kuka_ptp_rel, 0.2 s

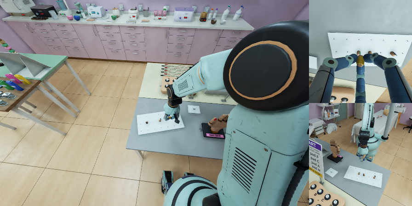R joints -20 21 119 -3 32 -54, 381 146 160, 0 1 -100, 24 97 1, 12, tips 0 -15 146, 13 7 146, -10 6 145. Torso joints 282. Base. Camera 45 216 763, 59 5 -81, 9 -100 0

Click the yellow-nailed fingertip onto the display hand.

PTP_REL {A1 5.39, A2 -3.88, A3 1.70, A4 1.31, A5 2.20, A6 -3.88}
GRIP(0.0)
SET_index({index_x 0.0, index_y -1.0, index_z -1.0})
